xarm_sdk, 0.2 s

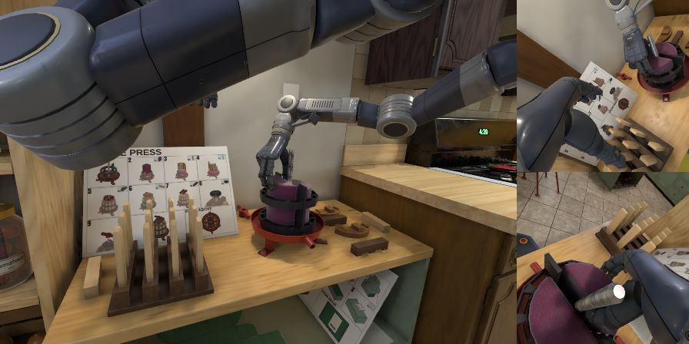R 491 96 187, -9 -13 -99, -43 90 -8, 55, tips 16 13 124, 23 85 126, 6 80 125, -10 43 56, -22 42 51. L 387 330 402, 0 0 -100, -87 50 0, 96, tips 15 12 123, 21 -106 124, 4 -106 125, -13 -107 122, -28 -104 102. Base. Camera -131 421 383, 90 -38 -23, -38 -92 4
right.set_servo_cartesian([491.2, 96.4, 186.7, -175.6, -7.9, -154.9])
right.set_gripper_position(487)
right.move_thumb(16.5, 12.8, 124.4)
right.move_index(23.2, 85.3, 125.5)
right.move_middle(6.1, 80.3, 125.4)
right.move_ring(-10.1, 43.4, 55.8)
right.move_little(-21.9, 41.9, 50.6)
left.set_servo_cartesian([387.2, 330.3, 402.3, 180.0, -0.1, -119.9])
left.set_gripper_position(850)
left.move_thumb(15.0, 12.0, 123.1)
left.move_index(21.1, -105.7, 124.2)
left.move_middle(4.0, -106.2, 125.3)
left.move_ring(-12.6, -106.9, 121.5)
left.move_little(-28.2, -104.4, 102.2)
base.move(0.0, 0.0, 0.0)

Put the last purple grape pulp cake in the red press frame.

right.set_servo_cartesian([491.6, 97.1, 189.2, -175.5, -7.9, -154.9])
right.set_gripper_position(355)
right.move_thumb(20.0, 50.1, 114.2)
right.move_index(21.4, 64.4, 122.7)
right.move_middle(5.9, 61.4, 120.2)
right.move_ring(-10.4, 42.8, 56.0)
right.move_little(-21.3, 41.5, 51.4)
left.set_servo_cartesian([386.7, 330.4, 402.5, 180.0, 0.0, -119.9])
base.move(0.0, 0.2, 0.0)
